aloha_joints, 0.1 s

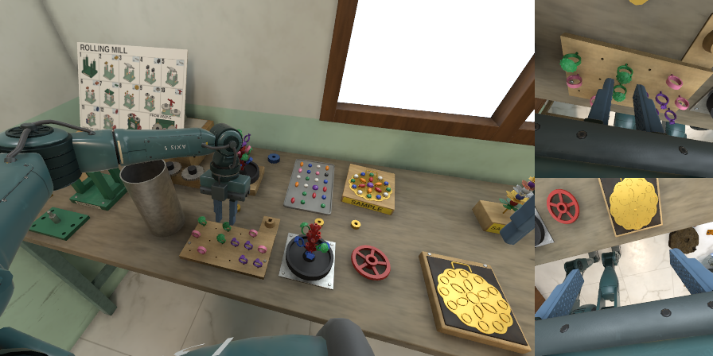R joints -26 123 34 117 -62 80 -138, 377 -299 286, 0 0 -100, 0 -100 0, 110. L joints 79 42 -95 85 -86 89 -136, 452 231 69, -28 0 -96, 2 -100 0, 26. Torso joints 461. Base. Head 16 41. Camera 110 23 547, 72 20 -66, 27 -96 0
[1.377, 0.735, -1.654, 1.489, -1.497, 1.552, -2.367, 0.24, -0.458, 2.144, 0.591, 2.050, -1.090, 1.393, -2.410, 1.00, 0.461, 0.000, 0.000, 0.000, 0.276, 0.721]

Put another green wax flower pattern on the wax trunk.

[1.373, 0.734, -1.656, 1.489, -1.502, 1.546, -2.364, 0.24, -0.458, 2.144, 0.592, 2.049, -1.090, 1.393, -2.411, 1.00, 0.461, 0.000, 0.000, 0.000, 0.275, 0.721]
